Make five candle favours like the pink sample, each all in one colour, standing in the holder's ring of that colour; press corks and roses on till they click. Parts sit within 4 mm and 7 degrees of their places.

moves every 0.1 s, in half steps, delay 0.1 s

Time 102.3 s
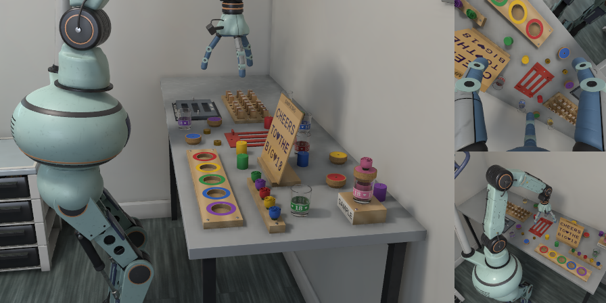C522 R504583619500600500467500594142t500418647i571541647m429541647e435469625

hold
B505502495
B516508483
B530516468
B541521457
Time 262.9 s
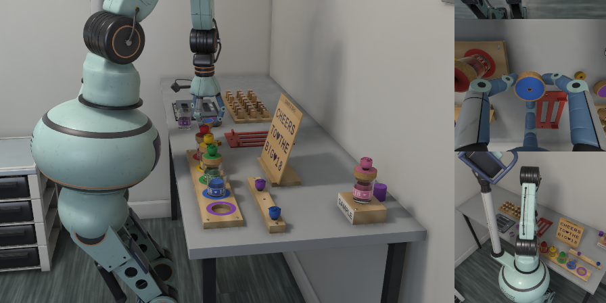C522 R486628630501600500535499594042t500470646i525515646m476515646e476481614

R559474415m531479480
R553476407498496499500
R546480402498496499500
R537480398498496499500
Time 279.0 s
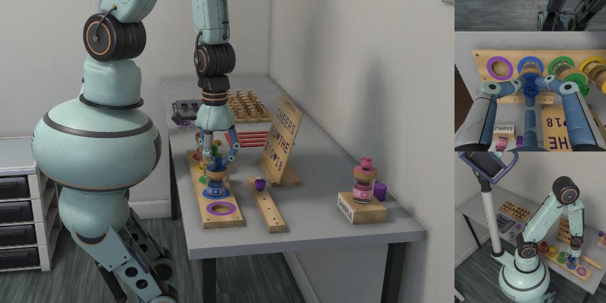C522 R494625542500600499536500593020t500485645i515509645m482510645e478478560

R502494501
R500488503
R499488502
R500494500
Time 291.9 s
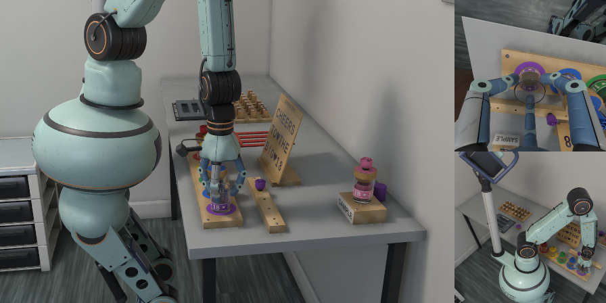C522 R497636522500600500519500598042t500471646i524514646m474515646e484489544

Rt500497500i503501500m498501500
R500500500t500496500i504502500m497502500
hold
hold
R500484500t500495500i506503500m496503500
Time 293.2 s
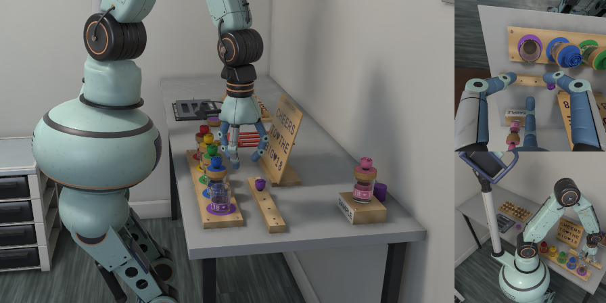C522 R511614525501600501531499595050t500466646i528516646m472517646e476478557

R593490520504534495500t500498502i504503502m496502502
R587498521504536495500t500495502
R583500520504536495500t500497501i506503501
R581502519502534497500
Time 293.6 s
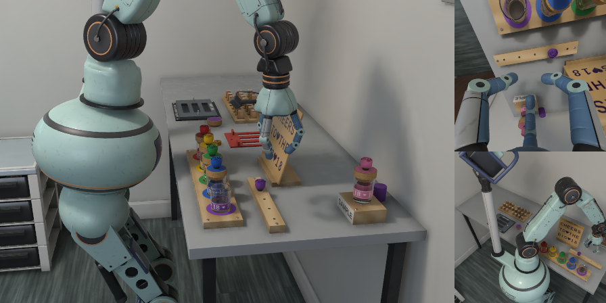C522 R534611531504600502556496582049t500467647i528516647m472516646e485483560

R580502517502534497500
R580502517502536497500
R580502517502534497500
R581504519501534496500
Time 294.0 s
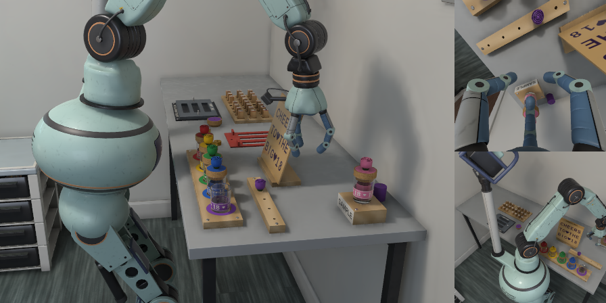C522 R549612534506600502574494567051t500466647i529517646m471517647e491487561

R581504519502534497500
R586506519504534495500
R587510521502534497500
R592518521502534497500
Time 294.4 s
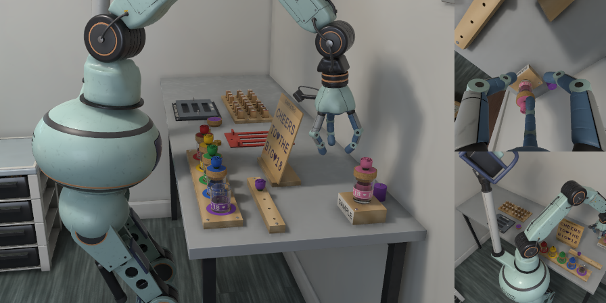C522 R567613538508600502588492546051t500466647i530517646m471517647e499495562

R597528521502534497500
R594544521502528497500
R587558521504522498500
R562564514502514497500
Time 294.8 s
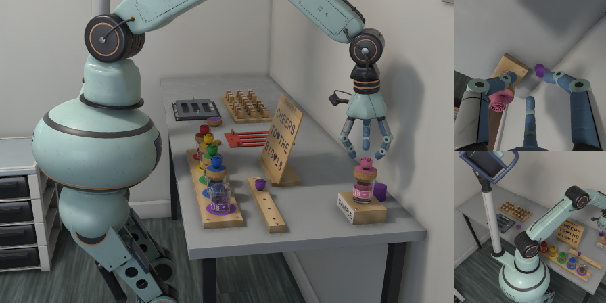C522 R587619543509600501597491524052t500466647i530517646m471517647e510511563

R535560507500508497500
R513544502
R503526500501500498500
R500510500
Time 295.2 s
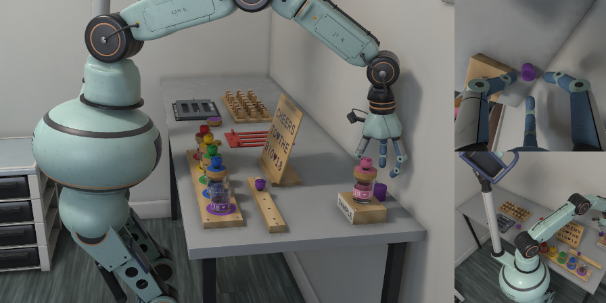C522 R597631545510600501598490516052t500466647i530517646m471517647e517526563

hold
R500500500
hold
hold
R500508500
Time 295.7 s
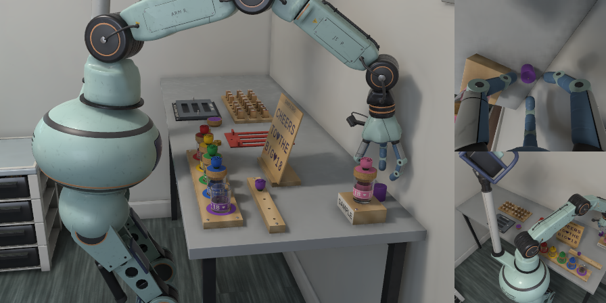C522 R597632545510599502598489516052t500466647i530517646m471517647e517526563

R501516498
R501526498
R498534499
R498534499
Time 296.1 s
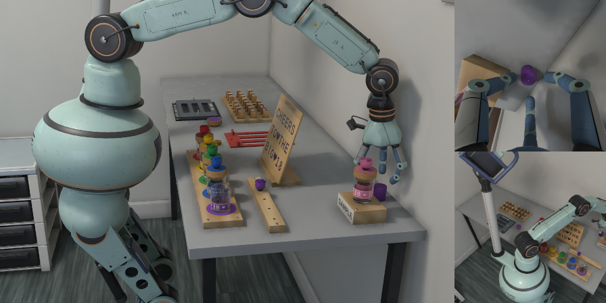C522 R597635545510599502598489516052t500466647i530517646m471517647e518529563

R500526500t500505500i496498500m504498500
R500516500
R500508500t500505500i496498500m504497500
R500504500t500505500i496498500m504497500
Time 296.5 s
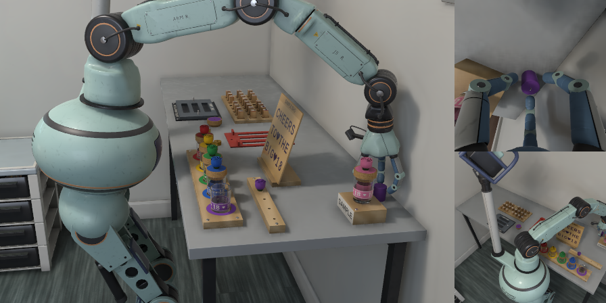C522 R597641545510599502598490516046t500470647i527516646m473515647e519532562

Rt500505500i496498500m504497500
Rt500505500i496498500m504498500
Rt500505500i496498500m505498500
Rt500505500i496498500m505498500
